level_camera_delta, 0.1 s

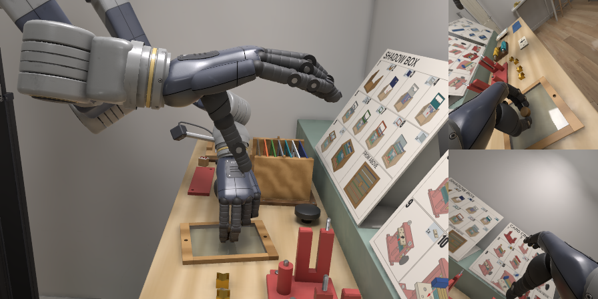R 67 113 429, 70 71 9, 70 -71 8, 96, tips 15 -12 123, 21 106 124, 4 106 125, -13 107 122, -28 104 102. L 17 381 666, 0 100 0, -14 0 99, 18, tips 15 -28 124, 24 -63 125, 6 -61 125, -10 -41 65, -22 -39 60. Base. Camera 406, 1 31 95, 100 -3 0

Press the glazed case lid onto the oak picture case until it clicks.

R500500500r500500500 L500500500500500500497t500500500i500505500m501500500r500500500l500500500 B500500500
